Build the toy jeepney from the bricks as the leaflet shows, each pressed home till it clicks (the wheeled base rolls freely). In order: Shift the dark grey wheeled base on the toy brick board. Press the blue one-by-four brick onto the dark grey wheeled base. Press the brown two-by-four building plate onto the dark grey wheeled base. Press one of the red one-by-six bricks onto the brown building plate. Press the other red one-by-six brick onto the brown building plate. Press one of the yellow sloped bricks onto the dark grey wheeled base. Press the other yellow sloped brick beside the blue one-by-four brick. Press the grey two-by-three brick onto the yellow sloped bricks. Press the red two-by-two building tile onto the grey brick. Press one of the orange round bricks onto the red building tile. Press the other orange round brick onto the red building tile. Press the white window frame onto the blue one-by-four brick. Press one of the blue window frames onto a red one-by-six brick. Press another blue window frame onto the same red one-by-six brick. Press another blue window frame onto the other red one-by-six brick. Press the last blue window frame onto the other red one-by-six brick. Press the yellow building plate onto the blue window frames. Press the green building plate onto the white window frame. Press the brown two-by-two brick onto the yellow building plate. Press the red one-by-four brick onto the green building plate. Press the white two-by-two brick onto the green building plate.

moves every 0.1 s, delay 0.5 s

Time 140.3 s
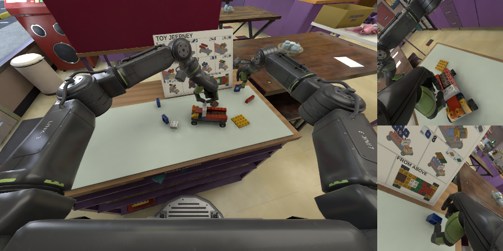C552 R574605411500600500496500600022t517521607i517573607m506543574r490540566l479539559e590556312 L519592356500600500400500509000t517460607i519446608m507456574r490460565l478461559e436553317 E500552

L496518497t501494498i501505498m500500497r500500497l500500498e498511499
L496520496t501489495i501509496m500500497l500500498
Lt502488495i502511496m500500497r500500497l500500498
L497515497m500500497l500499498
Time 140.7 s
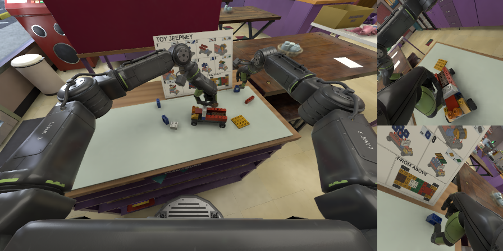C552 R573606411500600500496500600022t517521607i517573607m506543574r490540566l479539559e590556312 L519595356500600500400500509000t517459606i519448607m507456573r490459565l479461558e435555317 E500552

L500506498m500500497r500499497l501499498
L501501499m500500497r500499497l500499498
Lm500500497l500499498
Lr500499498l500499498
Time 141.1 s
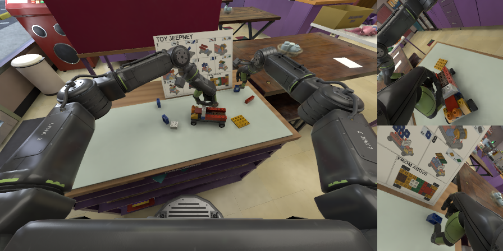C552 R574605411500600500496500600022t517521607i517573607m506543574r490540566l479539559e590557313 L519596357502600501400502508000t517458603i520448604m507456569r490460561l479460555e435556318 E500552

Li502510494m500499498
Lr500499499
Lr499499499l500500499
L499499499500500500500t502488493
